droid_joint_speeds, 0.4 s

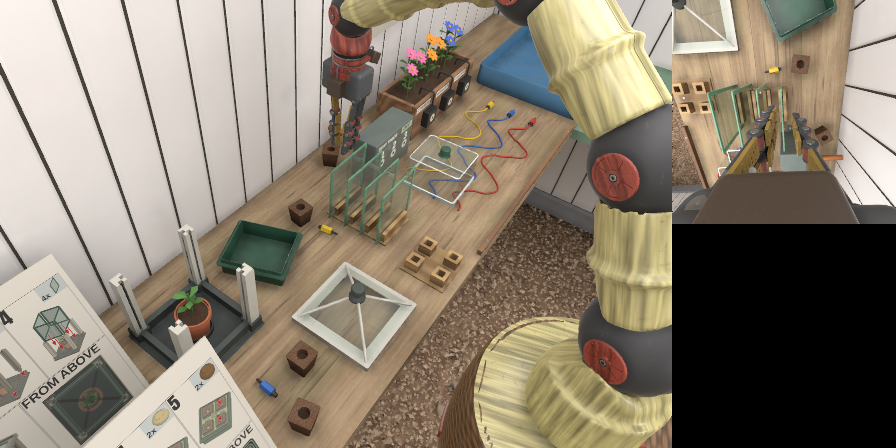R joints 37 25 23 74 1 57 -114, 586 -403 216, 1 0 -100, 97 -25 1, 22. Torso joints 256. Camera 290 434 879, 23 -65 -72, -92 -38 5

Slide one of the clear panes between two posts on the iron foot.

[0.09, 0.09, 0.03, -0.04, -0.01, -0.08, -0.08, 0.84, 0.000]
